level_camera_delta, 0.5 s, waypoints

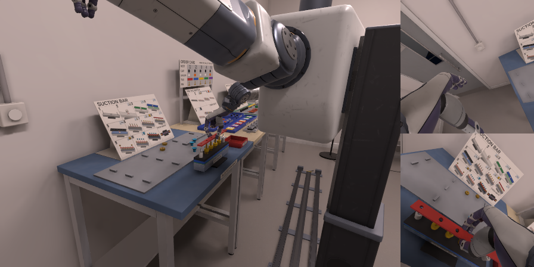R 63 281 934, 0 100 0, -88 0 48, 17, tips 15 31 124, 24 62 125, 7 62 125, -10 43 56, -22 42 51. L -185 -121 509, 0 100 0, 98 0 -20, 96, tips 15 12 123, 21 -106 124, 4 -106 125, -13 -107 122, -28 -104 102. Base. Camera 1257, 0 28 96, 100 -1 0

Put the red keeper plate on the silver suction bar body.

R499503501499500501485t502520493i499490497m499491497r500500500l500500500 B500500500
